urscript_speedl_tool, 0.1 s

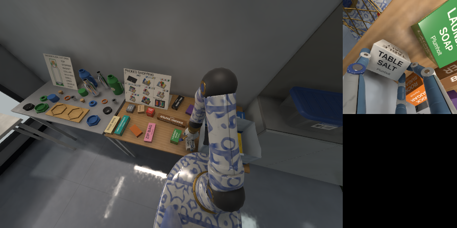R 135 791 322, 0 100 2, -8 -1 100, 63, tips 0 -79 149, 14 14 149, -14 14 149. Base. Camera 847, 0 82 57, 100 0 0

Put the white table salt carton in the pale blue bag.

speedl(in_tool([-0.001, 0.002, -0.081, 0.00, 0.00, 0.00]), a=5)
rq_move(169)
set_thumb([0.000, 0.000, 0.000])
set_index([0.000, 0.000, 0.000])
set_middle([0.000, 0.000, 0.000])
set_base([0.000, 0.000, 0.00])
